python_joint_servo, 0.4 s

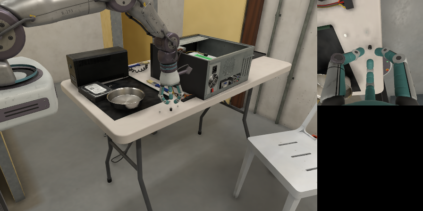R joints 2 71 68 34 126, 551 -18 48, 12 -1 -99, -61 -79 -7, 23, tips 0 -19 122, 15 9 122, -15 9 122. Torso joints 647. Camera 13 -615 466, 55 68 -48, 78 -62 0
arm.servo_j([0.038, 1.243, 1.181, 0.594, 2.195])
arm.gripper.move(0.023)
arm.move_thumb(0.000, -0.019, 0.122)
arm.move_index(0.015, 0.009, 0.122)
arm.move_middle(-0.015, 0.009, 0.122)
torso.move(0.647)

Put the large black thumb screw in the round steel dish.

arm.servo_j([0.038, 1.425, 0.851, 0.862, 2.195])
arm.gripper.move(0.016)
arm.move_thumb(0.000, -0.018, 0.122)
arm.move_index(0.013, 0.007, 0.122)
arm.move_middle(-0.013, 0.007, 0.122)
